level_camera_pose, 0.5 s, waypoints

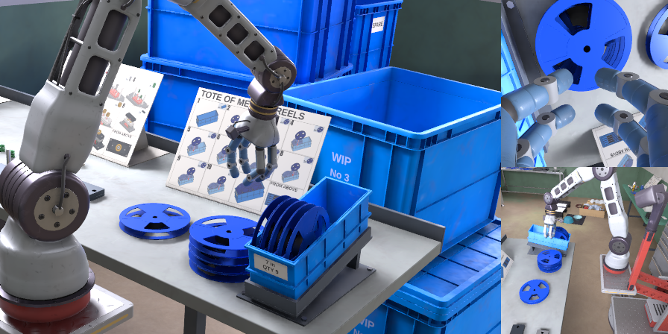R 36 568 1498, -13 97 19, -71 -22 67, 18, tips 18 -17 146, 18 17 147, -18 17 147, -18 -17 147. Base. Camera 802, 3 35 94, 100 -8 0
R509642625487597519429478567018t500500500i500500500m500500500r500500500 B500500500

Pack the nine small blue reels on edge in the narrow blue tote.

R477654661511597477445526579018t500499500i500501499r500499500
